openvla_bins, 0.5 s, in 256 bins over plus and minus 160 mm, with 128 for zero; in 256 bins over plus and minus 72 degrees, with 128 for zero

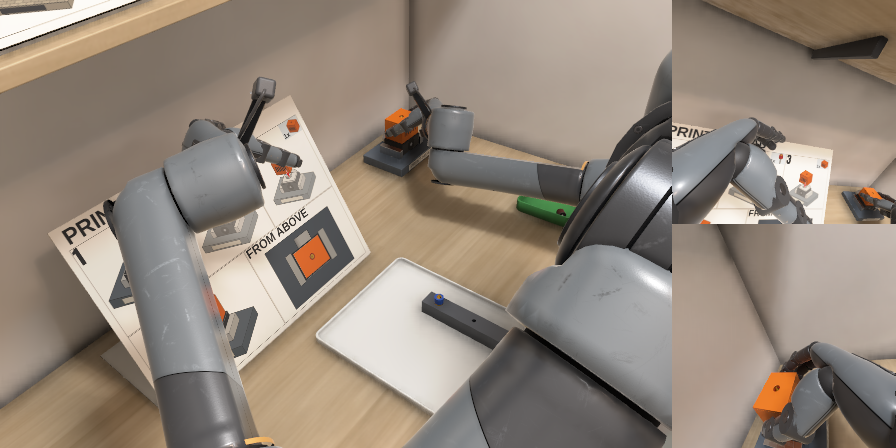R 140 -208 1206, -60 14 79, 64 -52 57, 56, tips 18 6 124, 26 79 124, 6 78 124, -14 43 56. L -105 -95 729, 43 -5 90, 86 30 -40, 96, tips 17 13 122, 29 -106 123, 6 -107 125, -18 -107 121. Base. Camera 684, -7 -78 -63

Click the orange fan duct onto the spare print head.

144 122 106 128 128 128 247 127 116 127 129 145 128 128 146 128 128 126 136 128 128 128 128 128 128 255 128 128 128 128 128 128 128 128 128 128 128 128 128 128 128
